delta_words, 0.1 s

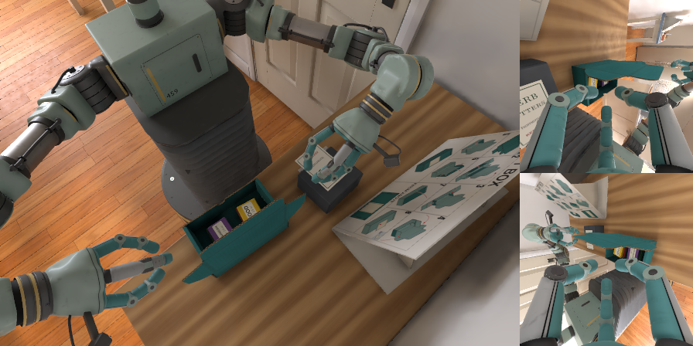R -201 507 91, 65 67 38, -73 69 3, 30, tips 0 -23 146, 20 12 147, -19 11 147. L 76 605 282, -64 58 -51, -8 -71 -70, 29, tips 0 23 147, 20 -11 146, -20 -11 146. Base. Camera 804, -7 90 43, 100 7 0

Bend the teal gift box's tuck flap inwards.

R right 6 down 2 near 2 tipaway 0 open 1t500500501i500500500m500500500 L right 5 down 3 near 2 tipaway 0 open 1t500500500i500500500m500500500 B501500501
